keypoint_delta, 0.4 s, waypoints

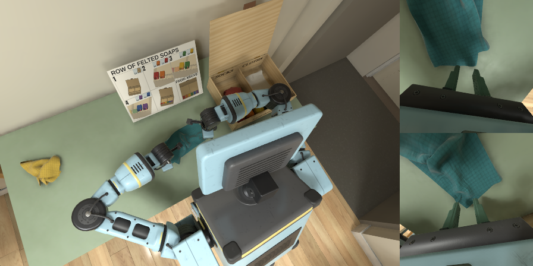R 127 1002 317, 1 100 -1, -11 1 99, 31. L -70 1015 168, -2 100 2, 42 3 -91, 31. Base. Camera 1868, 10 95 30, 99 -10 0

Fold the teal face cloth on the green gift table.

R515512516523499508477499491 L505502508503499497498501494 B500500500
